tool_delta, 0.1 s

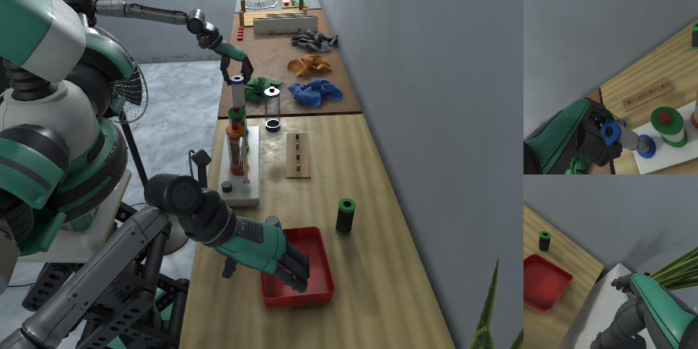R -20 502 332, 0 100 0, 100 0 0, 96, tips 15 -12 123, 21 106 124, 4 106 125, -13 107 122, -28 104 102. L -107 557 1099, -1 100 0, -99 -1 -12, 36, tips 15 -22 124, 21 -74 125, 3 -73 125, -12 -68 122, -28 -70 109. Base. Camera 806, -3 66 75, 100 4 0

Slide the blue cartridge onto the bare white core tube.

R500500500t500500500 L500500538500500500485t502476494i500514497m501508497r500500500l500500500 B500500500
